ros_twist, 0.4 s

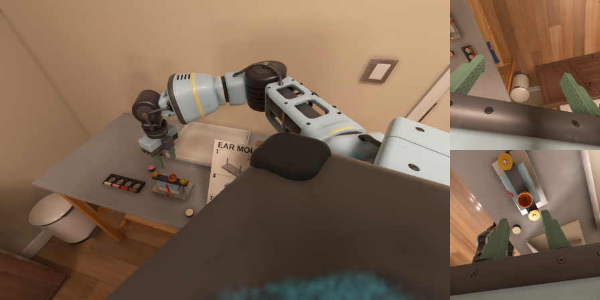R 522 -224 987, 0 1 -100, 21 -98 0, 46. L 459 175 1281, 0 0 -100, 0 100 0, 110. Base. Head -47 44. Camera 93 -61 1429, 49 -53 -69, -74 -68 0

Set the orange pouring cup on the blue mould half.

finished: true
